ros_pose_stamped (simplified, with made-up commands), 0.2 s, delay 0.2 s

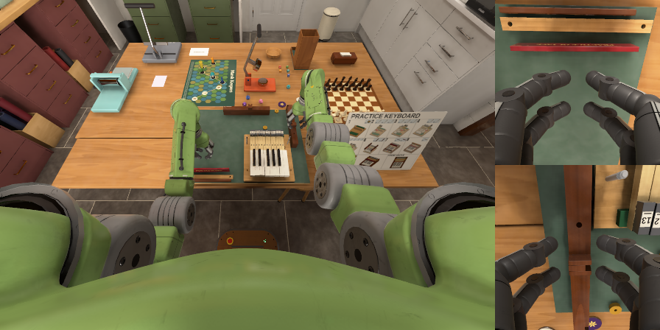R 683 -258 889, 0 0 -100, 0 100 0, 38, tips 18 -27 146, 18 27 147, -18 27 147, -18 -27 147. L 480 198 929, 1 1 -100, 1 100 1, 14, tips 19 15 147, 18 -15 147, -18 -15 146, -18 15 146. Base. Head 0 63. Camera 97 0 1570, 45 0 -89, 0 -100 0
right_pose: {position: {x: 0.6833, y: -0.2582, z: 0.8888}, orientation: {x: 0.000, y: 1.000, z: 0.000, w: 0.001}}
right_gripper: {position: 0.0375}
right_thumb: {thumb_x: 0.0181, thumb_y: -0.0267, thumb_z: 0.1463}
right_index: {index_x: 0.0184, index_y: 0.0269, index_z: 0.1468}
right_middle: {middle_x: -0.0184, middle_y: 0.0272, middle_z: 0.1468}
right_ring: {ring_x: -0.0184, ring_y: -0.0271, ring_z: 0.1466}
left_pose: {position: {x: 0.4797, y: 0.1978, z: 0.9285}, orientation: {x: 0.006, y: 1.000, z: 0.003, w: 0.003}}
left_gripper: {position: 0.0142}
left_thumb: {thumb_x: 0.0185, thumb_y: 0.0154, thumb_z: 0.1466}
left_index: {index_x: 0.0184, index_y: -0.0148, index_z: 0.1466}
left_middle: {middle_x: -0.0184, middle_y: -0.0147, middle_z: 0.1462}
left_ring: {ring_x: -0.0184, ring_y: 0.0147, ring_z: 0.1464}
base: {forward: 0.0000, left: 0.0000, turn_left: 0.000}
head: {pan: 0.000, tilt: 1.101}

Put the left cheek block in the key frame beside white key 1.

right_pose: {position: {x: 0.6840, y: -0.2557, z: 0.8666}, orientation: {x: 0.000, y: 1.000, z: 0.000, w: 0.001}}
right_gripper: {position: 0.0377}
right_index: {index_x: 0.0184, index_y: 0.0270, index_z: 0.1468}
right_middle: {middle_x: -0.0184, middle_y: 0.0273, middle_z: 0.1468}
right_ring: {ring_x: -0.0184, ring_y: -0.0272, ring_z: 0.1466}
left_pose: {position: {x: 0.4800, y: 0.1977, z: 0.9284}, orientation: {x: 0.006, y: 1.000, z: 0.003, w: 0.003}}
left_gripper: {position: 0.0138}
left_thumb: {thumb_x: 0.0185, thumb_y: 0.0150, thumb_z: 0.1468}
left_index: {index_x: 0.0184, index_y: -0.0147, index_z: 0.1467}
left_middle: {middle_x: -0.0184, middle_y: -0.0144, middle_z: 0.1461}
left_ring: {ring_x: -0.0184, ring_y: 0.0152, ring_z: 0.1467}
base: {forward: -0.0001, left: 0.0000, turn_left: 0.000}
head: {pan: 0.000, tilt: 1.098}
